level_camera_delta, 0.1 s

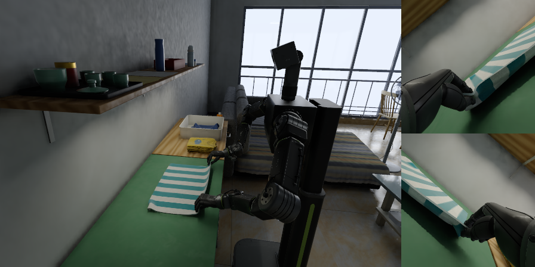R 73 685 1287, -53 85 -3, -85 -53 2, 0, tips 13 35 105, 19 45 106, 4 41 105, -11 38 102, -24 40 92. L 5 686 855, -50 84 19, 81 53 -24, 0, tips 13 -33 104, 18 -42 105, 3 -39 106, -11 -38 102, -24 -40 92. Base. Camera 1500, 1 35 94, 100 -2 0

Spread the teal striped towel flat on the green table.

R508509499501500501500t507546467i496471484m500489493l500500500 L508509499500501502500t508458470i496525485m502514491r500499500l500500500 B500500500
